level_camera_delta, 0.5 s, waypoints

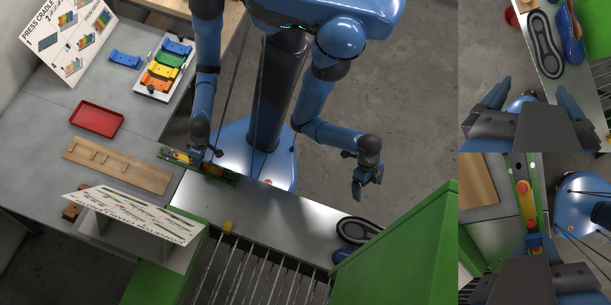R -63 1532 702, -4 100 -9, 37 10 92, 33. L 531 1395 538, 23 93 -29, -79 0 -61, 94. Base. Camera 1589, 3 90 43, 100 -4 0

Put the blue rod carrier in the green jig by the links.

R498505496509500495468 L500500500 B500500501
